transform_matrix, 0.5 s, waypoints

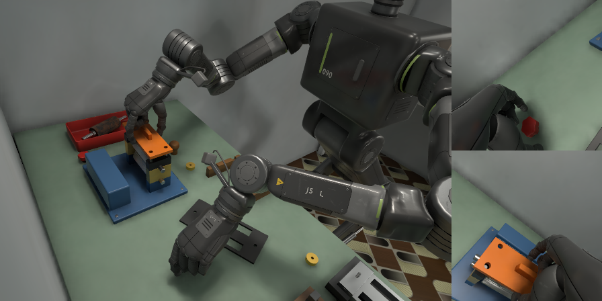R 576 -102 134, -1 1 -100, 99 17 -1, 34, tips 15 13 124, 15 80 125, 6 45 63, -10 42 56, -22 42 51. L 567 192 23, 0 0 -100, -97 -22 0, 38, tips 15 -10 125, 15 -83 125, 6 -43 74, -10 -40 66, -21 -39 60. Base. Camera 725 467 544, -45 -66 -60, -87 47 14
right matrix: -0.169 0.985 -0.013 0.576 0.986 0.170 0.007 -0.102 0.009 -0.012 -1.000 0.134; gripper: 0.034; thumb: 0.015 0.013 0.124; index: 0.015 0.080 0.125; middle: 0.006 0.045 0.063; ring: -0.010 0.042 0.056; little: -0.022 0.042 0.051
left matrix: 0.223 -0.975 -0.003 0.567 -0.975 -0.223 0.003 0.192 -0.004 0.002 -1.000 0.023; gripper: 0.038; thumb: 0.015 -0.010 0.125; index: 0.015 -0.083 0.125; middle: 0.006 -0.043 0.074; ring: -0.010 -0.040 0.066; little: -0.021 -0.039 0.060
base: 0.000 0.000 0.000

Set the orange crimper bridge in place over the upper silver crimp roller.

right matrix: -0.169 0.986 -0.011 0.575 0.986 0.169 0.005 -0.102 0.007 -0.010 -1.000 0.116; gripper: 0.019; thumb: 0.016 0.036 0.120; index: 0.017 0.057 0.121; ring: -0.010 0.041 0.057; little: -0.021 0.041 0.051
left matrix: 0.223 -0.975 -0.003 0.567 -0.975 -0.223 0.003 0.193 -0.004 0.002 -1.000 0.024; middle: 0.006 -0.043 0.075
